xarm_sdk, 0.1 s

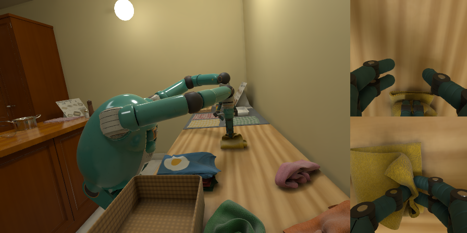R 545 142 831, 0 -8 -100, 2 100 -8, 1, tips 0 -4 145, 12 13 147, -12 13 146. L 536 278 900, 0 0 -100, 100 -2 0, 35, tips 0 26 145, 12 -26 147, -12 -25 147. Base. Camera 512 -887 1156, -24 95 -18, 97 22 -12
right.set_servo_cartesian([545.0, 141.6, 831.3, -175.5, -0.1, 178.9])
right.set_gripper_position(4)
right.move_thumb(0.0, -4.5, 145.1)
right.move_index(11.5, 13.4, 146.7)
right.move_middle(-11.5, 13.0, 145.7)
left.set_servo_cartesian([536.3, 277.9, 899.6, -179.8, 0.1, 89.1])
left.set_gripper_position(234)
left.move_thumb(0.0, 26.3, 145.4)
left.move_index(11.5, -25.5, 146.6)
left.move_middle(-11.5, -25.4, 146.8)
base.move(0.0, 0.0, 0.0)

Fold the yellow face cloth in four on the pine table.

right.set_servo_cartesian([545.1, 143.5, 828.5, -175.3, 0.1, 178.9])
right.set_gripper_position(0)
right.move_thumb(0.0, 11.7, 136.3)
right.move_index(11.5, -0.5, 141.3)
right.move_middle(-11.5, 2.6, 141.9)
left.set_servo_cartesian([536.2, 278.0, 899.6, -179.8, 0.1, 89.1])
left.move_thumb(0.0, 27.0, 145.5)
left.move_index(11.5, -25.9, 147.0)
left.move_middle(-11.5, -26.0, 146.8)
base.move(0.0, -0.2, 0.0)
